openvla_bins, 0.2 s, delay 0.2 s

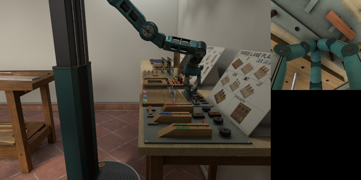R 307 5 1050, 1 96 27, 14 26 -95, 3, tips 0 -9 152, 10 6 152, -7 4 152. Base. Camera 321, -1 -96 -26

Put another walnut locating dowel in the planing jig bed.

127 121 127 128 128 128 0 128 128 128 128 128 128 128 128 128 128 128 128
